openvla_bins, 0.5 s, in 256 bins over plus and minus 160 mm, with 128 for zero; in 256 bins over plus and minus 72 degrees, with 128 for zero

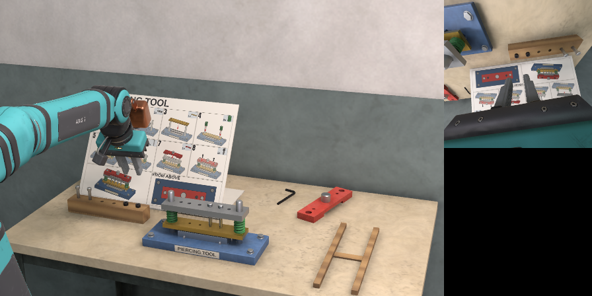R -220 51 1668, 14 65 74, -97 -7 24, 24. Camera 776, -1 -94 -35

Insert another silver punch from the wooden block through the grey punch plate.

53 139 182 128 123 126 55
